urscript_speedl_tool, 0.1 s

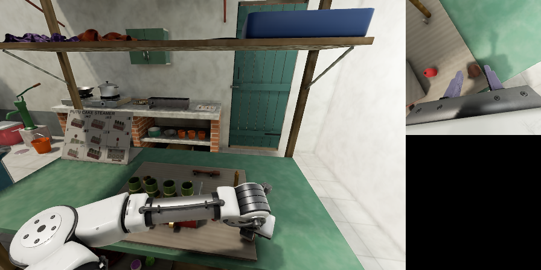R 145 470 351, 21 89 40, 89 0 -46, 49. Base. Head 20 24. Camera 540, 0 41 91, 100 0 0

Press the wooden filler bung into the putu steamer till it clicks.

speedl(in_tool([-0.019, -0.005, 0.070, -0.02, 0.00, 0.04]), a=5)
rq_move(142)
set_base([0.000, 0.000, 0.00])
set_head([0.00, 0.00])
